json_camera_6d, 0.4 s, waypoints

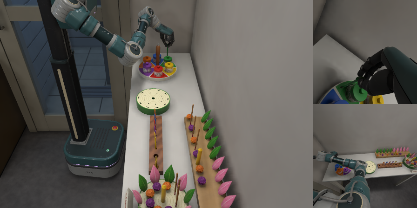R 67 -358 1531, 9 80 60, 100 -9 -4, 0, tips 15 39 124, 23 55 125, 6 52 125, -10 43 56, -22 42 51. Base. Camera 841, 2 -77 -64
{"arm": {"position": [0.067, -0.358, 1.531], "rotation": [-0.023, -0.600, 0.800, 0.996, -0.087, -0.036], "gripper": 0.000, "thumb": [0.015, 0.039, 0.124], "index": [0.023, 0.055, 0.125], "middle": [0.006, 0.052, 0.125], "ring": [-0.010, 0.043, 0.056], "little": [-0.022, 0.042, 0.051]}, "base": [0.000, 0.000, 0.000]}

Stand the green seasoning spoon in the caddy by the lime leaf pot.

{"arm": {"position": [0.067, -0.354, 1.534], "rotation": [-0.023, -0.600, 0.800, 0.996, -0.086, -0.036], "gripper": 0.000, "thumb": [0.015, 0.049, 0.121], "index": [0.022, 0.050, 0.123], "middle": [0.006, 0.046, 0.123], "ring": [-0.011, 0.043, 0.056], "little": [-0.022, 0.042, 0.051]}, "base": [0.000, 0.000, 0.000]}
